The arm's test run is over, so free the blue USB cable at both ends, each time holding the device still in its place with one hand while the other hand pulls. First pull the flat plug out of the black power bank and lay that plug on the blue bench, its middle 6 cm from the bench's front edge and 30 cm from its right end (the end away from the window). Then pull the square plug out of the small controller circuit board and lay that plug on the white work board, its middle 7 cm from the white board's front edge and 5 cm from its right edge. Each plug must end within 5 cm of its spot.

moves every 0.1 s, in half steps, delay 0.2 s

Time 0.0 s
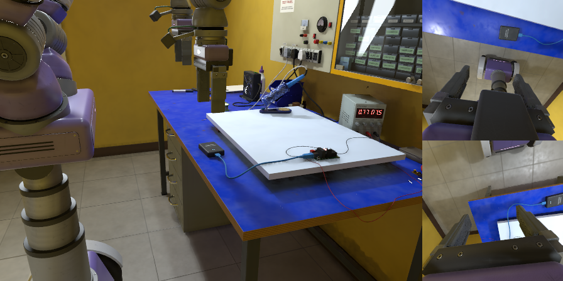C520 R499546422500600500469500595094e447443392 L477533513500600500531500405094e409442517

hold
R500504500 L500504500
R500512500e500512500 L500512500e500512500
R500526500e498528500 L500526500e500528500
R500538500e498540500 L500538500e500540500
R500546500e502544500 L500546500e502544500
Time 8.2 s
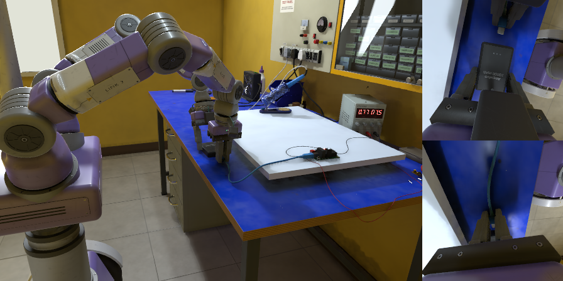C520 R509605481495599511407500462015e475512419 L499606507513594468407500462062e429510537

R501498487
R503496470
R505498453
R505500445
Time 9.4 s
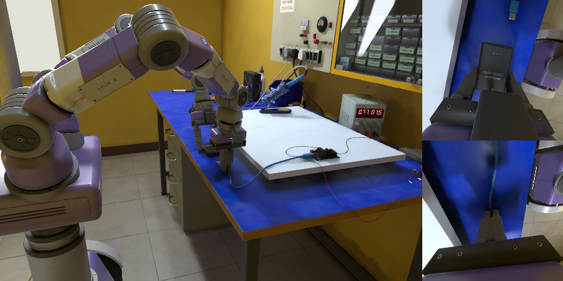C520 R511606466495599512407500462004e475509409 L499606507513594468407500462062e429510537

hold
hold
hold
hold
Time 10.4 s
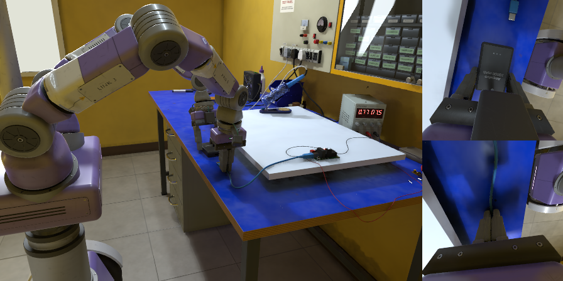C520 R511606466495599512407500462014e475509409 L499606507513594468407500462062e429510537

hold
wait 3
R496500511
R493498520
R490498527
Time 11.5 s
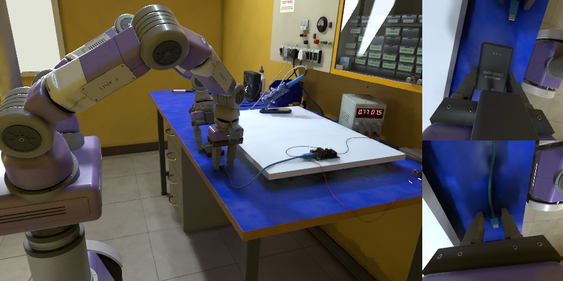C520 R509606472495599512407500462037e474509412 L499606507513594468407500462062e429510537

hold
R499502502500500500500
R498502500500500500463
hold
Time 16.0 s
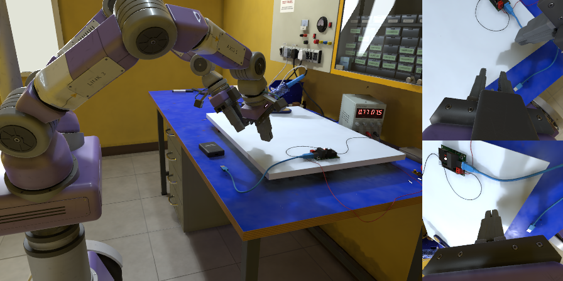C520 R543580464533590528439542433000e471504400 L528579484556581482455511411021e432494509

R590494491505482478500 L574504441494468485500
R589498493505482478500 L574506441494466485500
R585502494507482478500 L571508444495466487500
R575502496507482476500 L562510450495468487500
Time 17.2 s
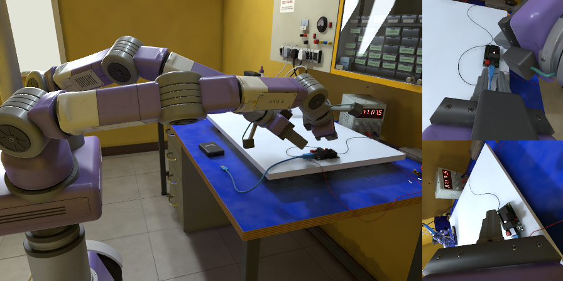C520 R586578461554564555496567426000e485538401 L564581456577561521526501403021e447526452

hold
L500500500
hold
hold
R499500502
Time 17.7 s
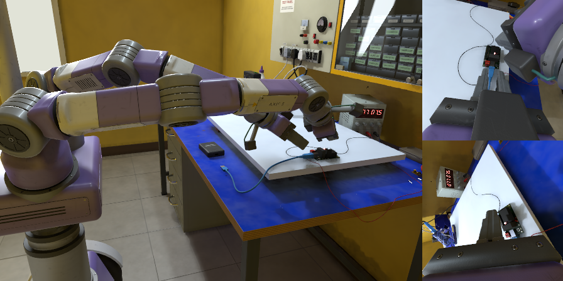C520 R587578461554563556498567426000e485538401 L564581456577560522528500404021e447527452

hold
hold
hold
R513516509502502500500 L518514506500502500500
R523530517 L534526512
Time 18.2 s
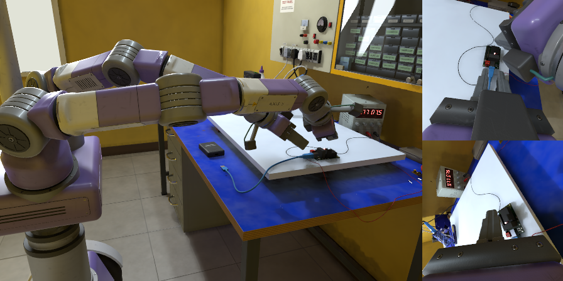C520 R587578461554563556498567426000e485538401 L564581456577560522528500404021e447527452

R518538516500502500500 L532534513500502500500
R508532508 L515526505
R500524500 L503516497
R498522499 L502510500
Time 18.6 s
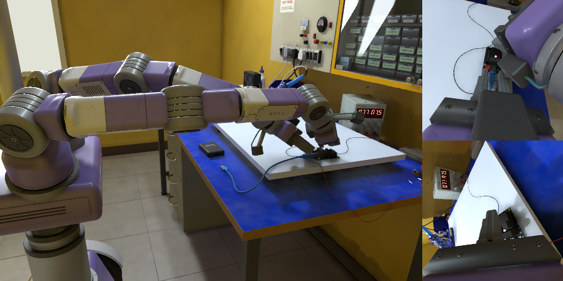C520 R590584464555563555497567426000e486544409 L569587458577561521526500404021e451535456

R497528495 L502510501
R494532493
R494536493 L502504500
L502504500500500500479
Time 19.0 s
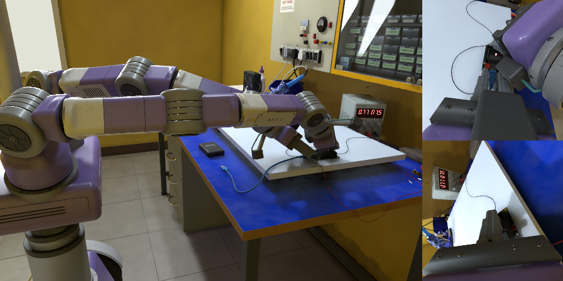C520 R590586463557560556499569427000e486546407 L569589458577560521526500403021e452538457

hold
hold
hold
hold
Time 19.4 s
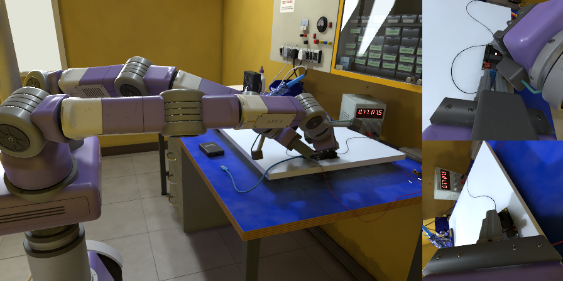C520 R590586463557560557499570428000e486546406 L569589458577560521526500403012e452538457

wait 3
L506502501
hold
hold
L502504500
L496506499
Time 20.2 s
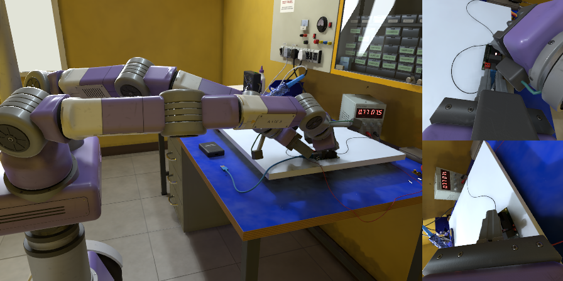C520 R590586463557559557499570428000e486546406 L569589458577560521526500404012e452538457

L489506496
L485504495
R497536495493500506500 L480504494
L480502494
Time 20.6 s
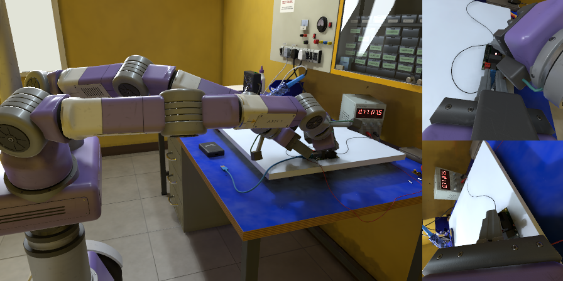C520 R589586463556560557499570428000e486546405 L568589457578559521526500403012e451536455

L485496495
L491492496
hold
hold
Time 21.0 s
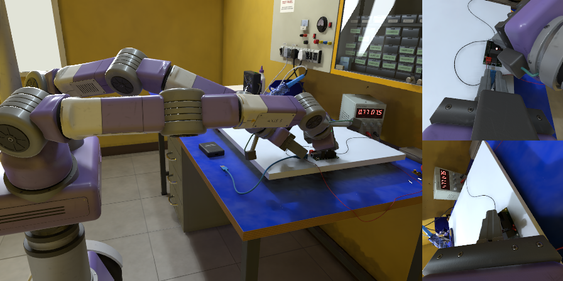C520 R589586463557560556498569428000e486546405 L564588456577560521526500403012e448531451

hold
hold
hold
L504504499
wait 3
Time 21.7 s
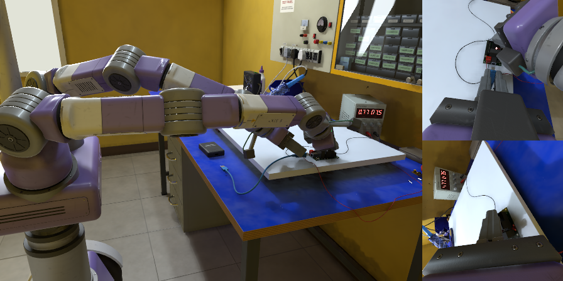C520 R589586463557560556498569428000e486546405 L564587456577560521526500403012e448530451

L490496494
R499532496 L478490485
R502514500 L468500479
R504490499 L469514481
R503460487 L479520489
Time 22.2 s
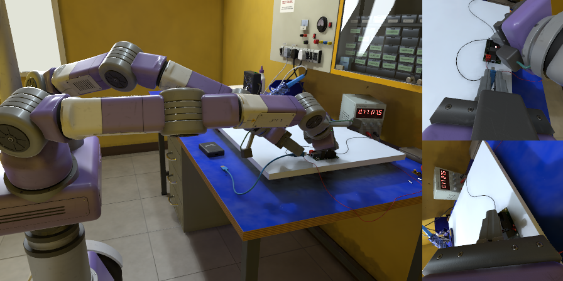C520 R589586463556560556498569428000e486546406 L561586454577560521526500403012e445527449

R497432472498500500530 L488516495
R493428452 L496510499
R491440445
R493464463
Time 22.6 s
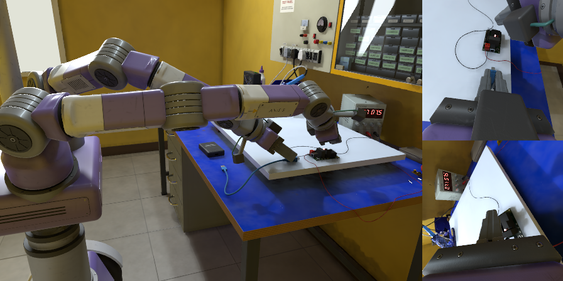C520 R589578460555563555497567426000e486541406 L556589452577560521526500403012e441526444

hold
hold
hold
hold
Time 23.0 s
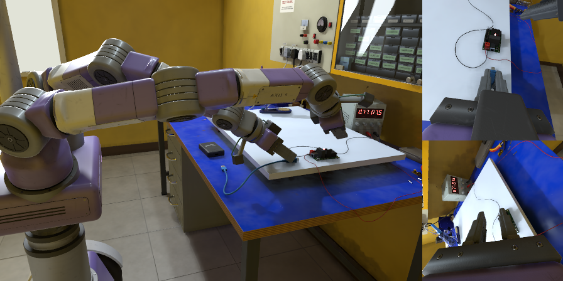C520 R588570453555563555497567426030e484535398 L556589452577560521526500403012e441526443

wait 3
R501502498
hold
R502502500
hold
hold
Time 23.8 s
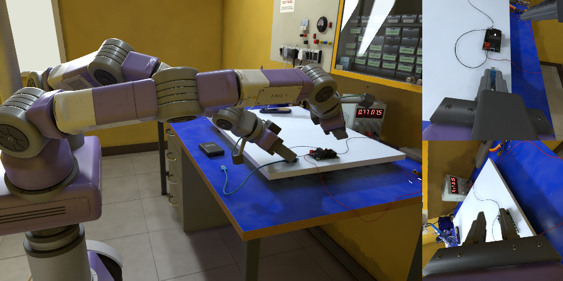C520 R588570452555563555497567426030e484535399 L556589452577560521526500403012e441526443

R499498494500500500503 L500502500500500500518
R497496486500500500510 L500500500
R494494475 L500486500
R491492469500500500517 L498466500
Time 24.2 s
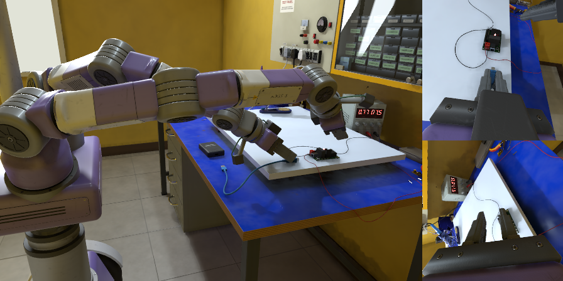C520 R588570452555563555497567426030e484535398 L556590452577560521526500403012e441526443

R490488465 L490434500
R490488465500500500503 L476416504500500502527
R490488465 L445424511
R490490465 L416448520500500500500
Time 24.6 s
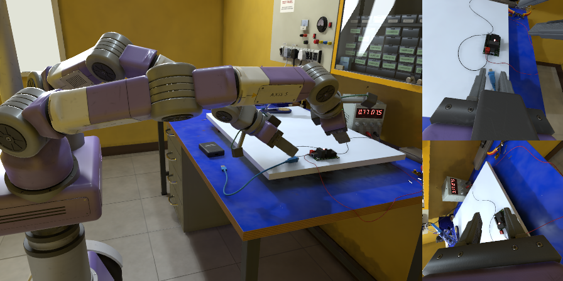C520 R586568446555563555497567426047e483532391 L555582452577560521526500403030e440521444

R490490467 L403466523
R491492471 L405478523
R495496479 L428488517
R497498488 L455494511
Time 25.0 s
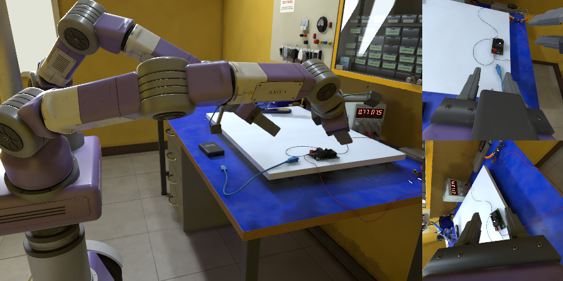C520 R584566438555563555497567426050e480529384 L539569455577560521526500403050e425503442

L479498507
hold
R500500500
hold
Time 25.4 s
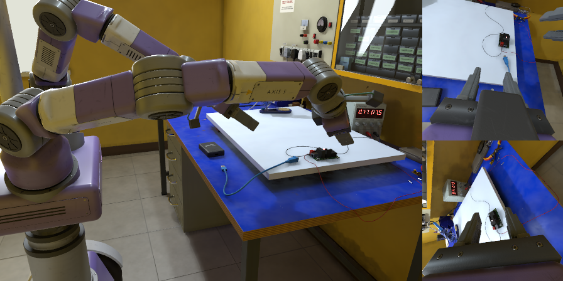C520 R583565435555563555497567426050e479529382 L528567458577560521526500403050e416497441

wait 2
L498498500
hold
L498498500
hold
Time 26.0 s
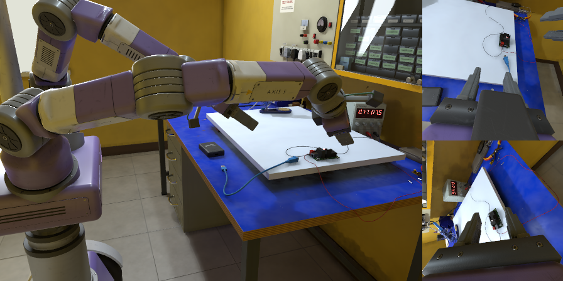C520 R584565435555563555497567426050e479528382 L527567458577560521526500403050e416497440

hold
hold
hold
hold
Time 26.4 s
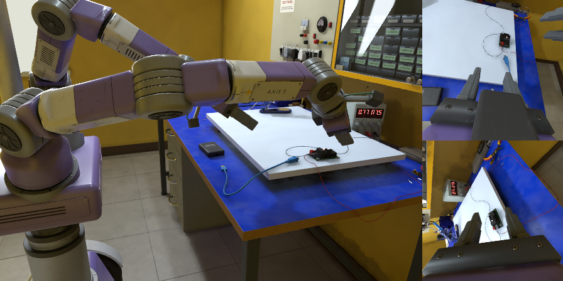C520 R583565435555563555497567426050e479528382 L527567458577560521526500403050e416497441

hold
hold
hold
hold
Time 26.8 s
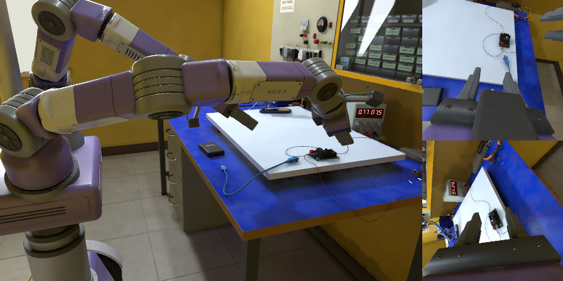C520 R583565435555563555497567426050e479529382 L527567458577560521526500403050e416497441

done
